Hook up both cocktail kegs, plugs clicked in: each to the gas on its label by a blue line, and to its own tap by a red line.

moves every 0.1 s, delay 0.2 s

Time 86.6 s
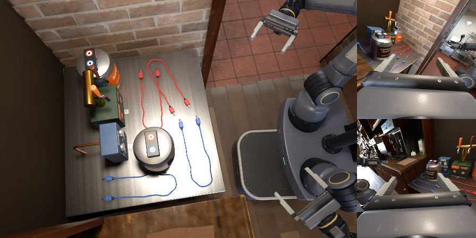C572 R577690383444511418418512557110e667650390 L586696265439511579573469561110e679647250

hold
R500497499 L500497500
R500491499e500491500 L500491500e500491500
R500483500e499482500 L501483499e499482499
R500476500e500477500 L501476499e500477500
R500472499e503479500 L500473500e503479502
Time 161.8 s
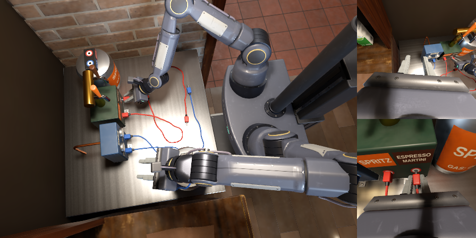C572 R434769362427568488483499599019e498666410 L470685271424564505507500600034e589622261

hold
R496499500
R492499499
R489499499
R490499499e498500492
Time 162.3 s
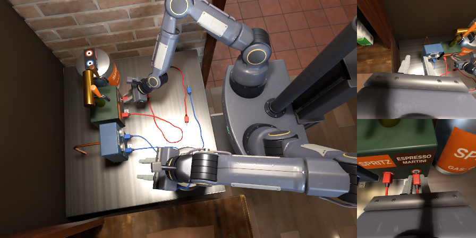C572 R433768362427568488483500599019e498666410 L470685271423564505507500600034e589622261

R491499499e498500493
Re498502497
R495499500
hold
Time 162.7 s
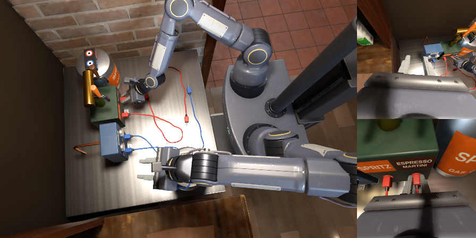C572 R431768362428568488483500599019e498665408 L470685271423564505507500600034e589622261

hold
R498499500
R501499501
R502499501
R503499501
hold
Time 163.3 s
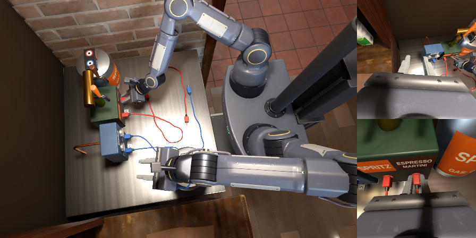C572 R431768362428568488483500599019e497665408 L470685271424564505507500600034e589622261

hold
R502499501500500500515
R501500501
hold
hold
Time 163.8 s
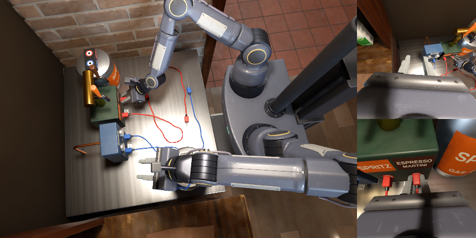C572 R431768362427568488483499599019e497665408 L470685271424564505507500600034e589622261

R501499500
hold
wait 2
R507491502
R512482504
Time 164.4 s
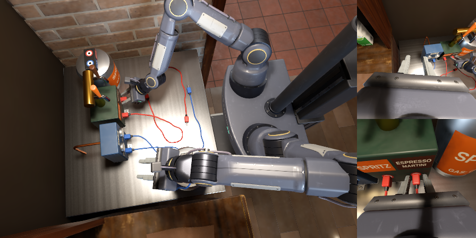C572 R431769362427568488483499599034e497665408 L470685271424564505507500600034e589622262

R515472507500504499500
R515467508500509498506
R514469507501513496500
R512476506502517495500
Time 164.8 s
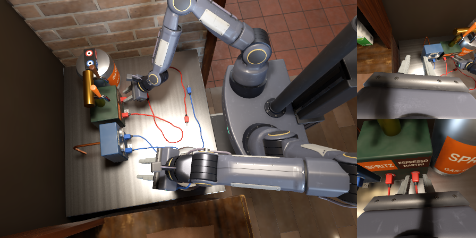C572 R435762364427568489485500599034e501659409 L470685271424564505507500600034e589622261

R511481505502519495500
R512482505502519495500
R513482505502519495500
R515484505502519495500
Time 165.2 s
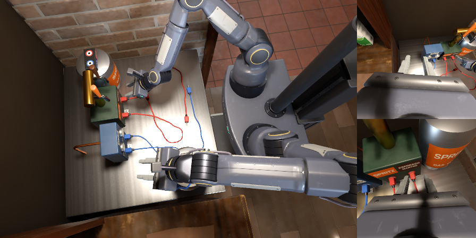C572 R440751366432573509511498599040e509646400 L470685271424564505507500600034e589622261

R517486504501519496500
R519488504501520497500
R521494502501520498500
R522502500501519498500
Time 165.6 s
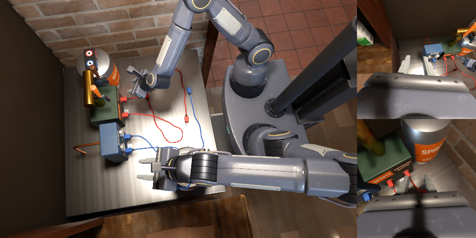C572 R445745368440576526534495594040e511643396 L470685271424564505507500600034e589622261

R520510499501519499500
R516516498501519500500
R512519498501520501500
R510521498500520501500
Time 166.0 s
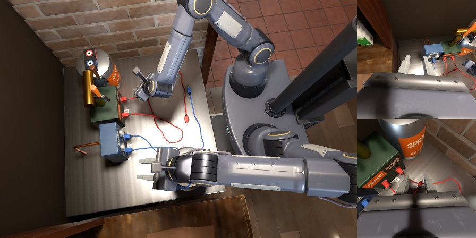C572 R454745368452577542559492581040e510643390 L470685271424564505507500600034e589622261

R508522498499519502500
R506523499499519503500
R505523500498519504500
R504524501498518504500
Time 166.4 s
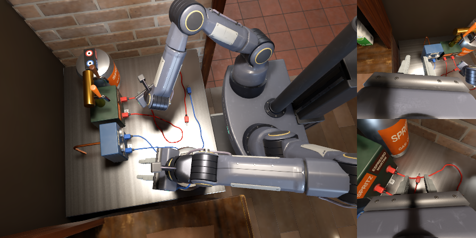C572 R458754367465576554579493561040e504651381 L470685271424564505507500600034e589622261

R502525502498514503500
R501525503498511502500
R501523504499506501500
R500519505
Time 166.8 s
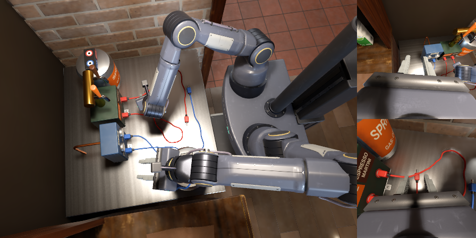C572 R459766367476576560593499538040e498662375 L470685271424564505507500600034e589622261

R500511503
hold
R501500500
hold
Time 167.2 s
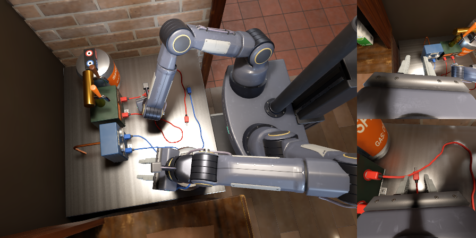C572 R459772369478576561594500534040e497666374 L470685271424564505507500600034e589622261

hold
R501499501
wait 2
R498504505
R495509509
R495515510
R497517509499500501500
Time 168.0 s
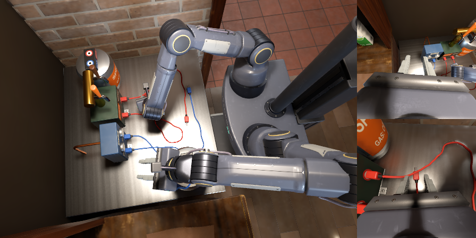C572 R459773369478577560594500535040e496666375 L470685271424564505507500600034e589622261

R499516507
R500513505
R500507503
hold
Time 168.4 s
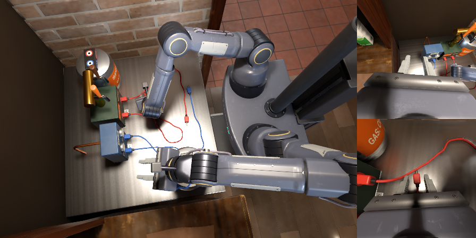C572 R457780372477577560594501535040e494670375 L470685271424564505507500600034e589622261

hold
R501499501500500500460
hold
hold
hold
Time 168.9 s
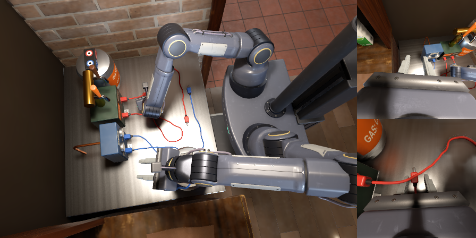C572 R457782373477577560594501535040e494672375 L470685271424564505507500600034e589622261

hold
hold
R501500500
hold
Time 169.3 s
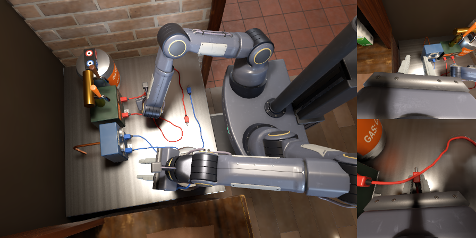C572 R457782373477577560594501535019e494672375 L470685271424564505507500600034e589622261

hold
R502490496
R503479491500498500500
R506471488502492498500
R510471488504487496500
R512476491506484495500
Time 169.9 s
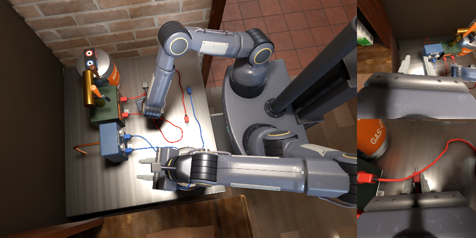C572 R457776371476577560593500537019e495669375 L470685271424564505507500600034e589622261

R512481494506483495500
R513485495507482495500
R514487496507482495500
R515489498508482495500
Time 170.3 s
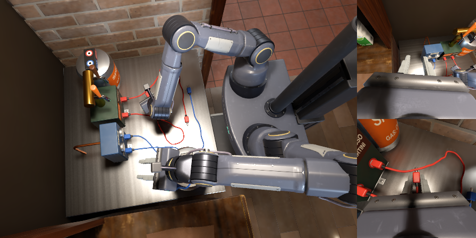C572 R462767367467574559581490557019e499661374 L470685271424564505507500600034e589622261

R515490501508483494500
R516491503508483494500
R516490504508483495500
R514490507509483495500
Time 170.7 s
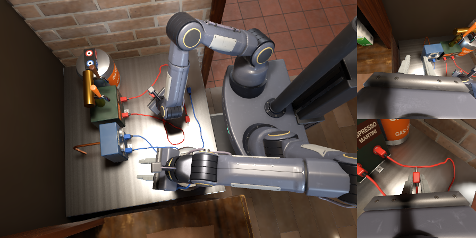C572 R468763366458570558563477574019e503655372 L470685271424564505507500600034e589622261

R511490510510483495500
R507489512510484494500
R502488512509484494500
R498487513510484495500
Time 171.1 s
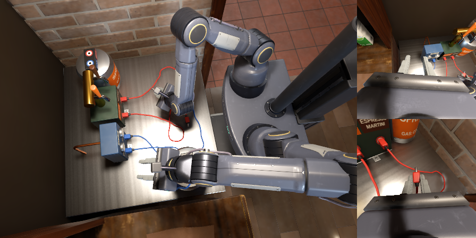C572 R473759369449566555541462583019e507651372 L470685271424564505507500600034e589622261

R495487513510484495500
R493487511511484495500
R492488511511485495500
R491488510511485495500
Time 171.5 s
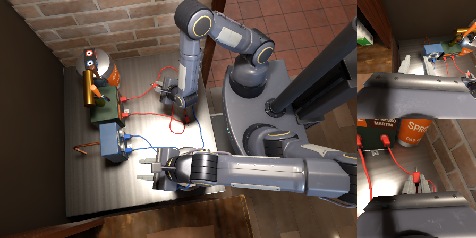C572 R471753375441562551514446583019e510645377 L470685271424564505507500600034e589622261

R491488509512485495500
R490488509512485495500
R490489509512485495500
R489488509512485494500
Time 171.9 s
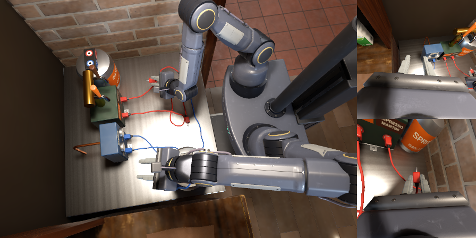C572 R467749378435559548495434575019e512642379 L470685271424564505507500600034e589622261

R488488508512485495500
R488488508512486495500
R489489507513486495500
R488488507513486495500
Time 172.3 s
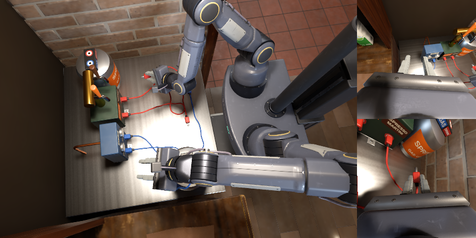C572 R462744381429556543475423559019e515639383 L470685271424564505507500600034e589622261

R488488507513486495500
R488488507513486494500
R488489506513485494500
R487489506513486495500
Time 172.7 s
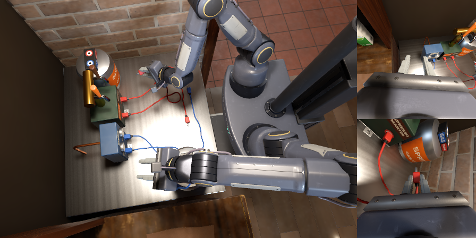C572 R456739384425554538457416533019e519636387 L470685271424564505507500600034e589622261

R488489506512487495500
R493493504508492497500
hold
hold
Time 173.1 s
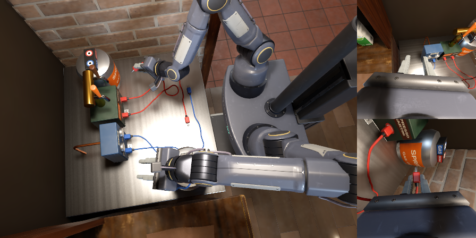C572 R451735386422553534448416512019e521634389 L470685271424564505507500600034e589622261

hold
R496495502505494498500
R490491505511489496500
R487488506513486495500
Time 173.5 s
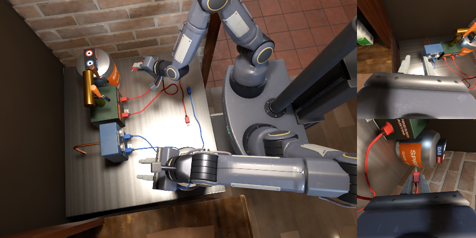C572 R451735386422553534447416509019e522633389 L470685271424564505507500600034e589622261

R486488506514486495500
R487489506513487495500
R487489506514486495500
R487489505513486495500
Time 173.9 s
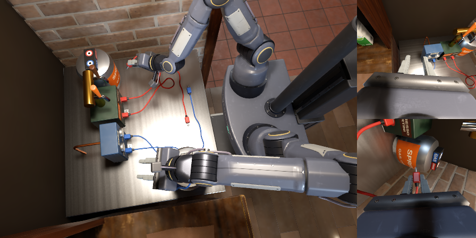C572 R445731389420553528442421482019e524632391 L470685271424564505507500600034e589622261

R486489505514486495500
R486489505514486495500
R486489505514486495500
R486489505513487495500
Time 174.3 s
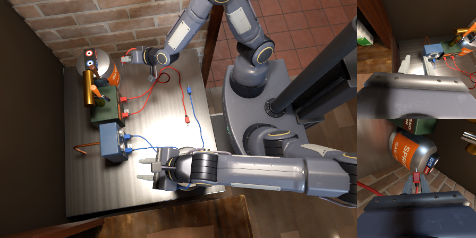C572 R439727391419553522443431456019e527630393 L470685271424564505507500600034e589622261

R486489505513486495500
R486489505513486495500
R486489505513486496500
R486490504513486496500
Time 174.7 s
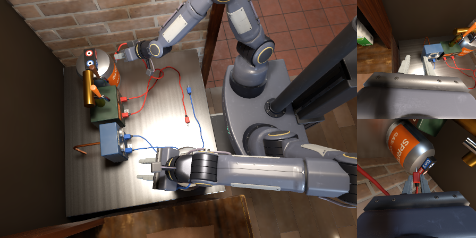C572 R432722393419556516449446433019e529629393 L470685271424564505507500600034e589622261

R486490505513486496500
R485490505513485496500
R485490504512485496500
R485491505512485497500
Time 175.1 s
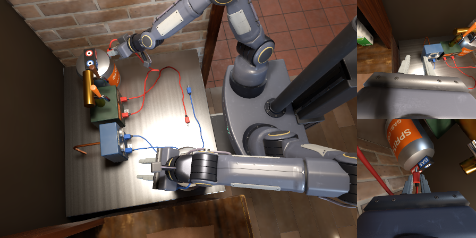C572 R426718395419558511463464415019e529629392 L470685271424564505507500600034e589622261

R485491504512485497500
R484491504513485497500
R483491504513485497500
R478490505512485497500
